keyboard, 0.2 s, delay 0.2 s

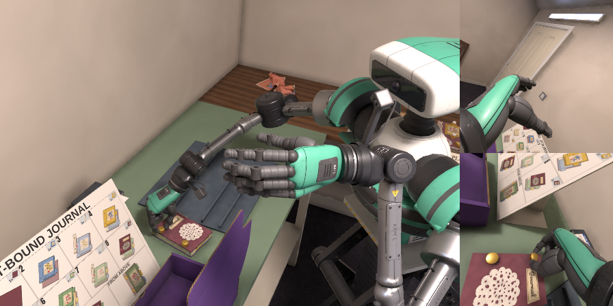R -147 937 973, 0 100 0, -89 0 -45, 5, tips 14 32 123, 16 61 125, 7 44 65, -10 41 58, -21 40 53. L 51 369 564, -89 11 44, 45 22 86, 96, tips 15 12 123, 21 -106 124, 4 -106 125, -13 -107 122, -28 -104 102. Base. Camera 979, 3 56 83, 100 -6 0

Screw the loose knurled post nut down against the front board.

R> a2 f1 e22 x5 middle 0 1 -1 ring -1 1 -1
